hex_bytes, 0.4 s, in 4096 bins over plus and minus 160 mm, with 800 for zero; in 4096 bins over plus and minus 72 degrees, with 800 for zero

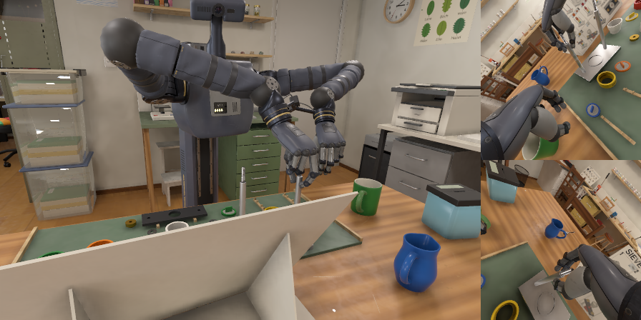R 143 239 594, 0 100 0, 71 0 -70, 13, tips 15 33 123, 23 61 125, 6 60 125, -10 43 56, -22 42 51. L 247 269 768, 0 100 0, -4 0 100, 27, tips 15 -26 124, 23 -68 125, 7 -68 125, -10 -40 66, -21 -39 60. Base. Camera 411, 1 31 95, 100 -2 0

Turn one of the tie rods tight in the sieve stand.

8007FA80480A7FE45ED5D8057F280480081080080381C80D8007E28678037F184B800800800800800800B80800800800800800800800800800800800800800800800800800800
